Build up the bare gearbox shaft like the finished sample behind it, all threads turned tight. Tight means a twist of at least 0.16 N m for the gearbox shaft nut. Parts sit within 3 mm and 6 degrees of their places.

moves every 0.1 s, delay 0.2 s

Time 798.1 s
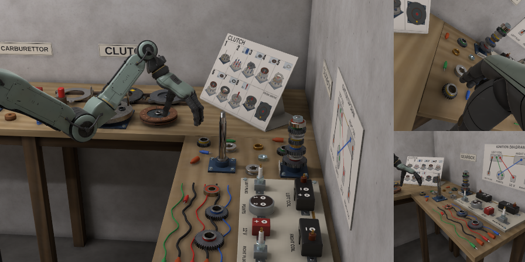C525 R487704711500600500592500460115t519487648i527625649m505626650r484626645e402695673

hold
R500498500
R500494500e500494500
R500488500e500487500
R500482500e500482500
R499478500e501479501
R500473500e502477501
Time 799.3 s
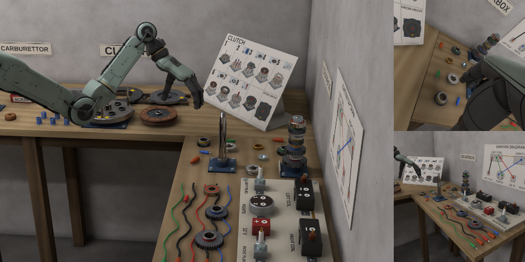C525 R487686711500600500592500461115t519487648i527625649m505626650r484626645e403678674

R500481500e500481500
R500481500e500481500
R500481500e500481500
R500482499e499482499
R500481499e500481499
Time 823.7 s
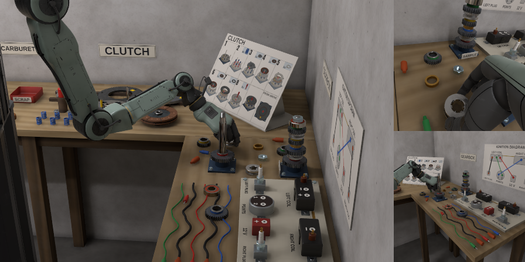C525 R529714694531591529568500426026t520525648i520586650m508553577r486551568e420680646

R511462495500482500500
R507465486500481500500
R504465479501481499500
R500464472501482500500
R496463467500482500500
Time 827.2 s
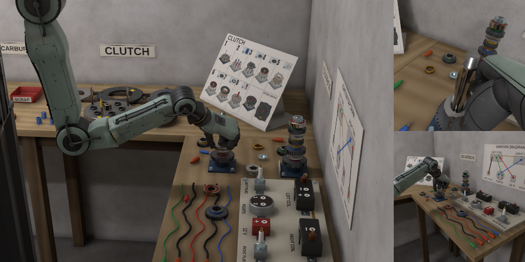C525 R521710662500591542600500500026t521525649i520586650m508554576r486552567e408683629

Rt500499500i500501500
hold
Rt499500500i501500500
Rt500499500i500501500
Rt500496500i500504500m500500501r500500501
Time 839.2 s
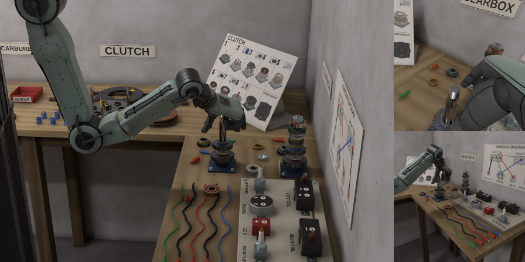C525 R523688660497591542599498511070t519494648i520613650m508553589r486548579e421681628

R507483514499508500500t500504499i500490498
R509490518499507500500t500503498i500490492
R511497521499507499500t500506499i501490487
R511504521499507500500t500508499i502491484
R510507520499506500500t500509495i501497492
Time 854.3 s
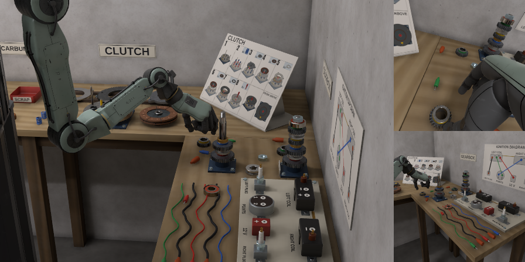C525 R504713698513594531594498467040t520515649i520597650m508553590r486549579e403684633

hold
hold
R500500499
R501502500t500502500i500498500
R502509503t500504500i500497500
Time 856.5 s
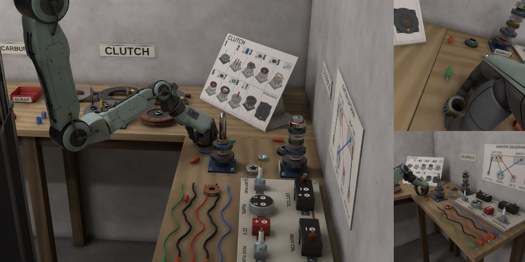C525 R506724703513594532594499467024t520526648i520586649m508552586r486549576e404684635

Rm500500496r500501497
Ri504474493m500500496r500501497
R500500499
R501491498m500501497r500501497
R502479496500500500500
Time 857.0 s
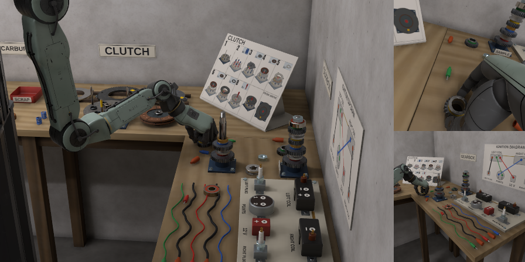C525 R506724703513594532594499467024t520526648i520586649m508552579r486550571e404684635

R505466491
R506458484t503527493m500501499r500501498
R507455481
R507455481
R507455481
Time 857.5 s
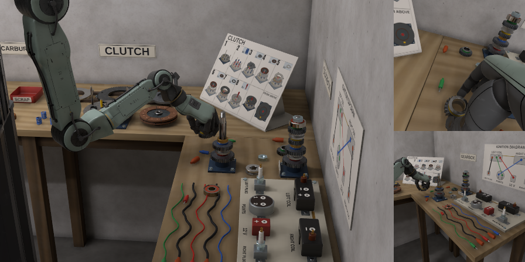C525 R508708697513594532594499467025t519526648i520586649m508554576r486551568e406683635

R507455480
R509457478
R511460474
R514465469500499500500
R516471464
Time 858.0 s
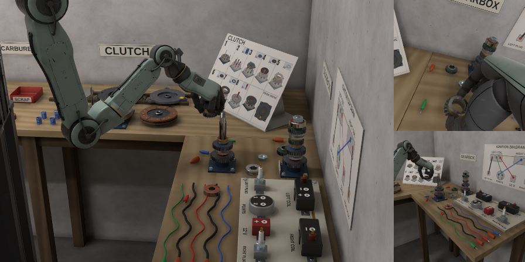C525 R512684686513594532594499467025t519526648i520586649m508554576r486551567e415682638

R515477461
R513483461499500500500
R509494469
R505503480
R501504491500500500500
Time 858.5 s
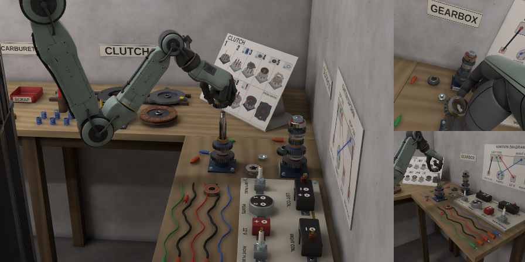C525 R520671666512594532595498468025t519526648i520586649m508554576r486551567e424680636

R500501498
hold
R500500500
R500501500
R500505500
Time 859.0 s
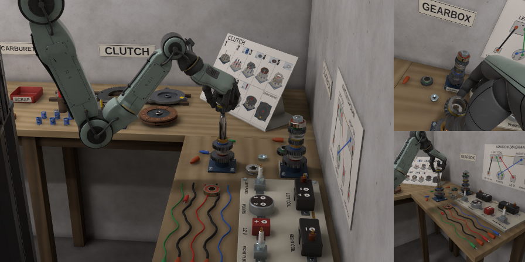C525 R521673662512594532595499468025t519526648i520586649m508554576r486551567e423680635

R500509500499500500500
R500511500
R500512500
R499512500
R499512500
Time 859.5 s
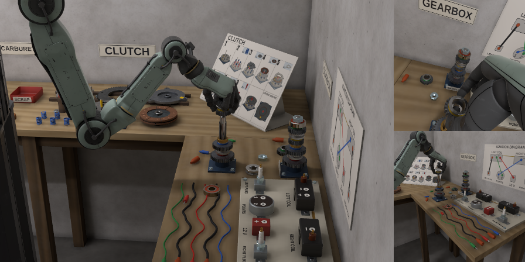C525 R521677662512594531595498468025t519526648i520586649m508554576r486551567e420681634

R500513500
R500515500
R500522500
R500528500
R500527499
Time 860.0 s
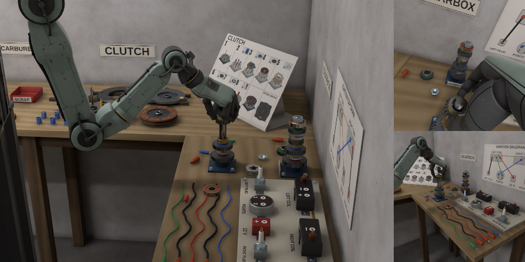C525 R521685662512594531595498468025t519526648i520586649m508554576r486551567e414682633

R500520499
R500514500
R500509500501500500500t503521495i503480495
R500505500t501507499i501493499
Rt500499500i500501500
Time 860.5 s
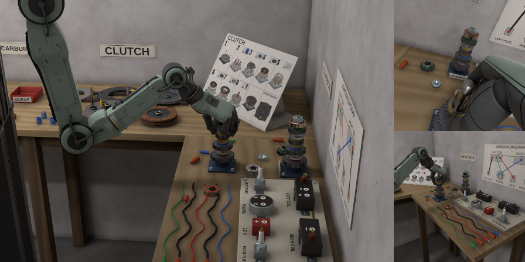C525 R521697662512594532595499468025t520526648i520586649m508554576r486551567e409683631

hold
Rt499500500
Rt499500500i500501500
Rt500498500i500503500
Rt500495500i500506500m500499504r500499504
Rt500495500m500500507r500499506
Rt500497500i500502500m500500507r500499507
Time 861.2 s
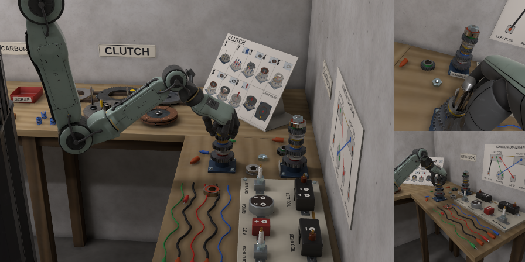C525 R521698662512594532595499468030t520522648i519590650m508554576r486551567e409683631

Rm500500507r500499507
Rm500499506r500499506
Rm500499505r500499504
Rr500499502
Rt500501500
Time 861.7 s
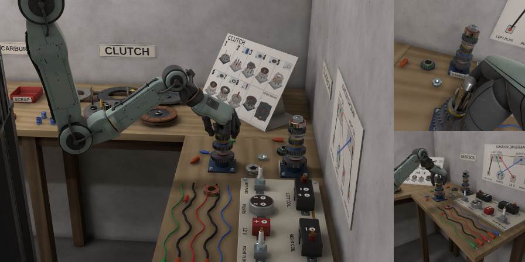C525 R521698662512594532595499468035t520518648i519593650m508553588r487549578e409683631

R500499499t500498500i500502500
R499494493500498500500t500495500i500505500
R499490487500495500500
R505495480500490500500t500497500
R513502476500486500500
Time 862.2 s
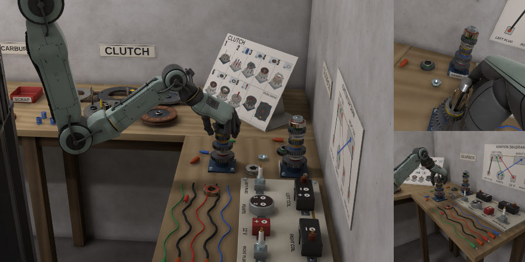C525 R520695659511594533596499472041t519515648i519597650m508552589r487548579e409683631

R524507479500484501500
R533509485500484501500
R539513489500484500500
R539519491500484500500
R534527493500486500500
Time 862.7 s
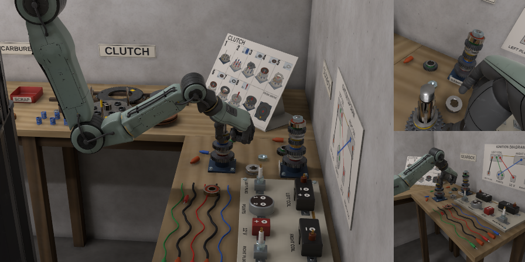C525 R534700650499594534600500502042t520514648i519598650m508552589r487548579e425680627

R526534496500490499500
R515531500499494499500
R506523503499497499500
R501512503
hold
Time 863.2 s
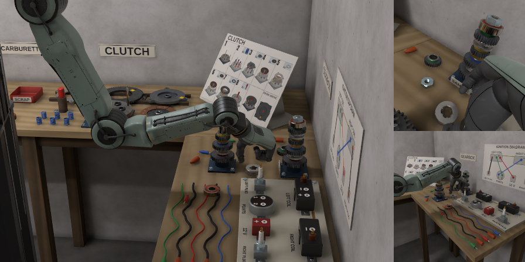C525 R546714648493594533598500520042t520514648i519598650m508552589r487548579e437676625

hold
hold
R500509503t500503500i500498500
R500517506t500504500i500497500
R499519507t500509500i501491500m500500497r500500498
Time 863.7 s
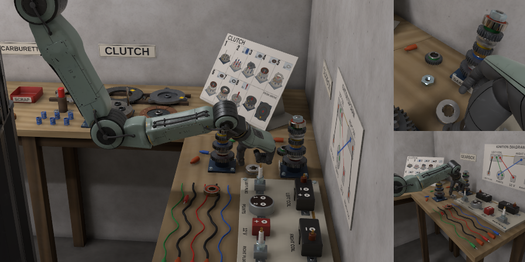C525 R546717649494594533598500519042t520514648i519598650m508552589r487548579e436676625

R499517507t500502500i500498500m499500500r500500501
R499510504t500498500i500502500m500500501r500500501
Rm500500502
hold
Rt500504500i500496500
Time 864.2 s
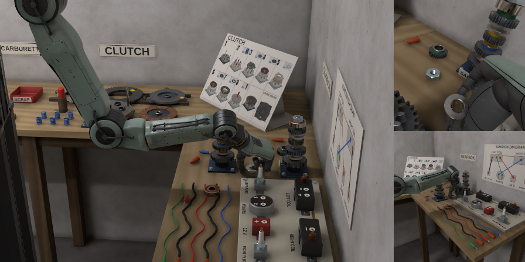C525 R546724651494594533598500519037t520517649i520595650m508552589r487548580e435677626

Rt500508500i500492500
Rt500511500i500489500
Rt500501500i500500501
Rt501507499i501494499m500500498r500500499
Rt501517497i502483497m500500496r500500496
Rt502526494i504473493
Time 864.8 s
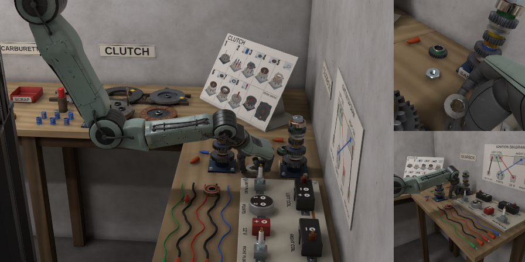C525 R546724651494594533598500519030t519522649i520590650m508552590r487548580e435677626

R500500500m500500496r500500496
Rt502529493i503473493m500500496r500500497
Ri503474493m500500496r500500497
Rm500500496r500501497
Rm500500496r500501497
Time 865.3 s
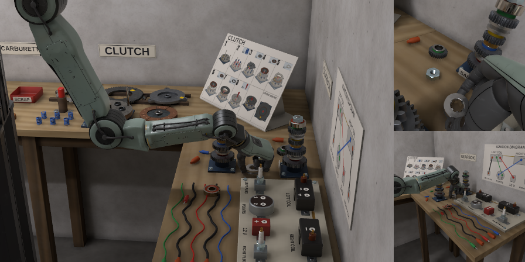C525 R546724651494594533598500519026t519525648i519586649m508552583r487548574e435677626

hold
R500494500m500500497r500501497
R499484500500499500500
R495472501500497500500m500501498r500501498
R491460502500495500500
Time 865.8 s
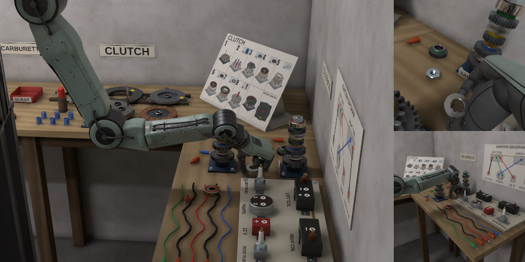C525 R546722651494594533598500519026t519525649i520587649m508553578r487550569e435677626

R487453503500493501500t504528493m500501499r500501499
R485451504501492501500
R485451504501491500500
R486451503500491500500
R486451504500491501500
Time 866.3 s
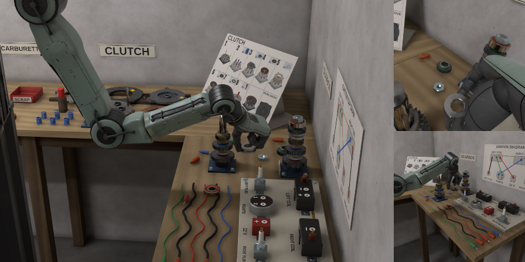C525 R539699653490594532595500530026t519525649i520587649m508554576r486551568e437676626

R484451505501491502500
R480456509501490501500
R473465516500490501500
R473480519500492501500
R479496516500494501500
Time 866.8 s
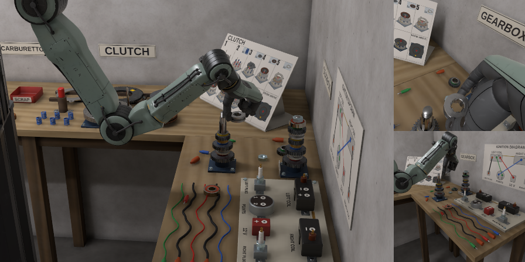C525 R529674656485594530589499546026t519525649i520587649m508554576r486551568e444673626

R488505510
R496504504
R500500500501499500500
hold
hold
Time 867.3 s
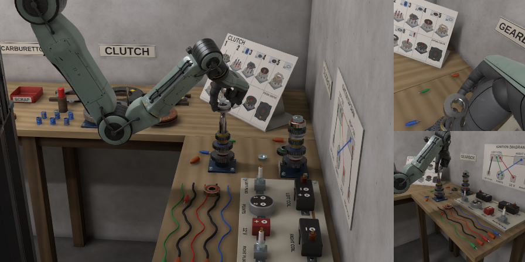C525 R521673662482594529585500552026t519525649i520587649m508554576r486551568e441674627

R499505500500502501500
R499510500
R500513500500501500500
R500513500
R500512500
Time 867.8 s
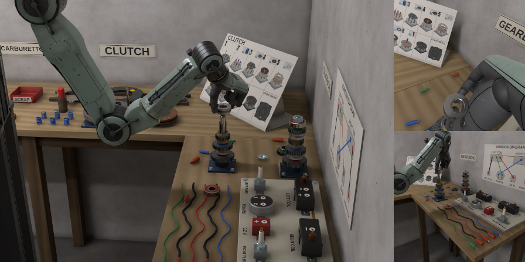C525 R521675662482594529586501551026t519525649i520587649m508554576r486551568e439675627

R499513500
R500515500
R500517500
R500519500t505529492
R500520500500501499500
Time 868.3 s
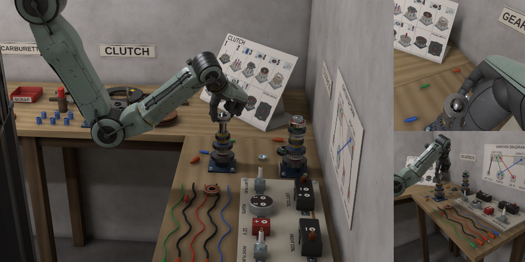C525 R521684662482594529586501551026t519525649i520586649m508554576r486551568e434677627

R500516500
R500510500500500500500t502522495i502480495
R500505501t501507499i501493499
Rt499500500i501500500
Rt500499500
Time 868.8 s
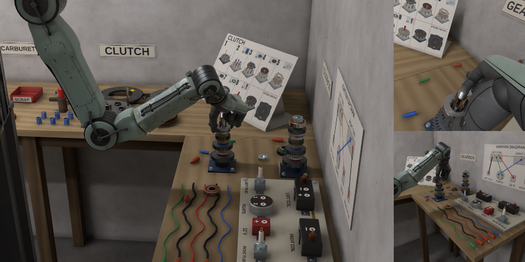C525 R521692662482594530586500551026t520525649i519587649m508554576r486551568e431678627

R500500500i500501500
Rt501500500
Rt500498500i500502500
Rt500494500i500506500m500499504r500499503
Ri500506500m500499507r500498507
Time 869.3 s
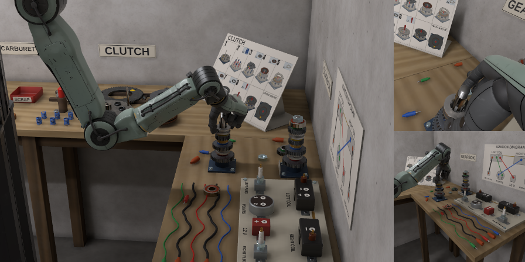C525 R521692662482594529586500551030t520522649i520589650m508554576r486551568e431678627

Rt500497500i500503500m500500507r500497508
Rt499500500m500500507r500499507
Rm500500506r500499505
Rm500500505r500500503
Rm500500503
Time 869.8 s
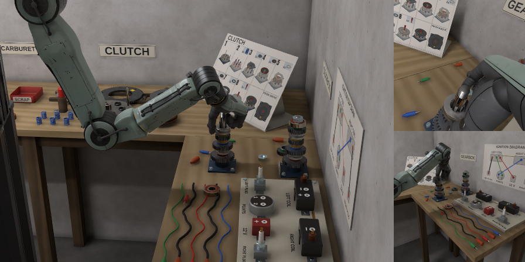C525 R521692662482594530586500551037t520517649i520594650m508553585r487549577e431678627

Rr500500501
R501498499t501498500i500502500
R504491494500501500500t501495500i500506500
R509485488500504500500t500494500i500506500
R520485483500509500500
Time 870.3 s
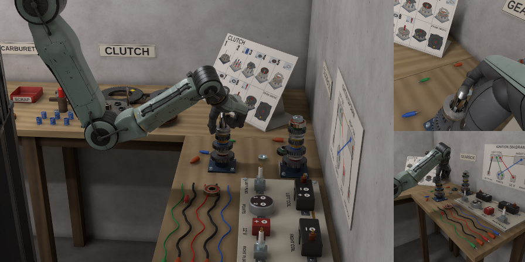C525 R522690661483594530587500550040t520516649i520597650m508553589r487548580e432678627

R531487482500514500500
R536494491500517500500
R536500504500518499500
R534504515499518499500
R532507522499518499500
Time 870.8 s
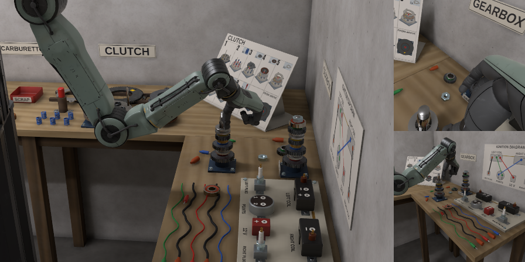C525 R538686656491594534597500526046t519512649i520601650m508553589r487548580e440674627

R528510526500518499500
R523513527500518498500
R518517525499518498500
R514519522500518499500
R511520518500518499500
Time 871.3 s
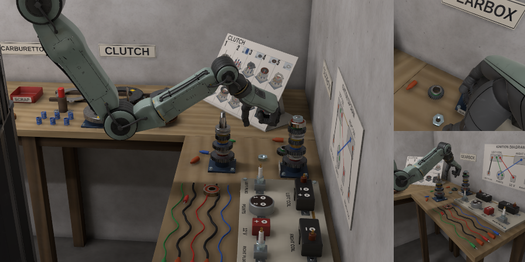C525 R553692668503594534600500492046t519512649i520601650m508553589r487548580e443673635

R510520515499518499500
R511520512499519499500
R513519511500518499500
R515518512500518499500
R517518512499518499500
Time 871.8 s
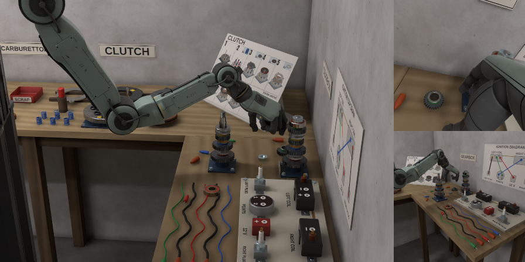C525 R561702676515594531591499458046t519512649i520601650m508553589r487548580e443672642

R520519512499517499500
R521520513500516500500
R518519512500512500500
R513517509499508500500
R506510505
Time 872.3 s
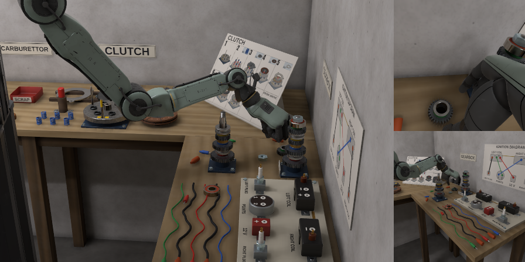C525 R572713682524594525574499433046t519512649i520601650m508553589r487548580e453663652

R501503502
hold
hold
R502509502t500502500i500498500
R505517504501501500500
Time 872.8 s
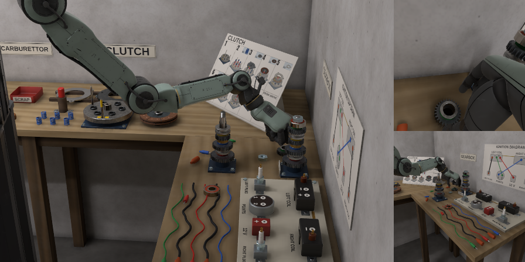C525 R573716684525594523572498431046t519512649i520601650m508553589r487548580e456661654

R505519504
R505517504
R503510503
hold
hold
